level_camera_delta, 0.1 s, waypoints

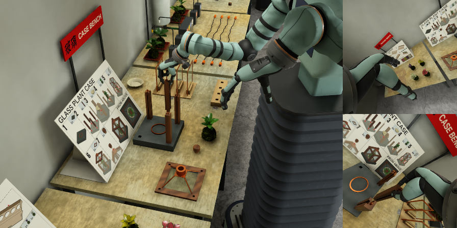R -37 795 1246, 1 100 0, -96 1 28, 7, tips 14 25 104, 13 53 105, 5 37 53. L 154 471 654, 0 100 0, 100 0 8, 81, tips 13 10 103, 18 -89 104, 3 -89 105. Base. Camera 1007, -1 61 79, 100 2 0

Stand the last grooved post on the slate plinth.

R463500461500498502493t501512496i502488496m500500500 L500500500500500500500 B500500500
